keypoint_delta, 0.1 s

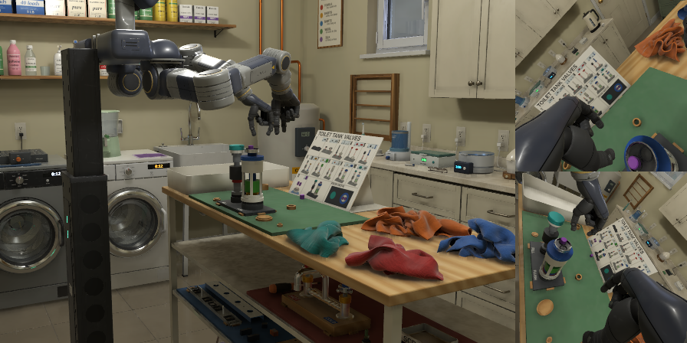R 72 135 1799, 0 100 0, 30 0 95, 46, tips 15 5 124, 15 89 126, 6 43 74, -10 40 66, -21 39 60. L 13 161 2017, 0 100 2, -96 0 -26, 22, tips 15 -21 125, 15 -72 125, 7 -43 74, -10 -40 66, -22 -39 59. Base. Camera 451, 0 15 99, 100 0 0

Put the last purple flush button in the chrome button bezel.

R502500502501499504498500495t500500500i500501500m500500500r500500500l500500500 L533522535503499513495499505t500500500i500500500m500500500r500500500l500500500
